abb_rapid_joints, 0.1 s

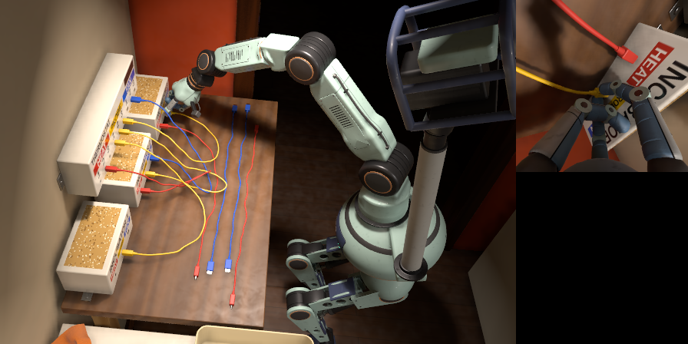R joints 29 30 84 43 30 -59, 616 -273 36, 57 -1 -82, 82 -2 57, 17, tips 0 28 102, 11 -2 142, -11 -2 142. Torso joints 148. Base. Camera 345 938 1129, -2 -67 -74, -100 -5 7
MoveAbsJ [29.4,30.1,84.1,43.2,30.4,-59.3], vmax, fine, tool0;
g_MoveTo 17.4;
Set_thumb [0.0,28.2,101.7];
Set_index [11.0,-1.8,141.6];
Set_middle [-10.7,-1.6,141.6];
Set_torso [147.6];
Set_base [0.0,0.0,0.0];

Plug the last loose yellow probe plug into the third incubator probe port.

MoveAbsJ [29.4,30.1,84.0,43.2,30.4,-59.3], vmax, fine, tool0;
g_MoveTo 15.0;
Set_thumb [0.0,28.1,101.8];
Set_index [-2.3,0.0,134.3];
Set_middle [3.2,0.0,133.8];
Set_base [-0.1,0.0,0.0];
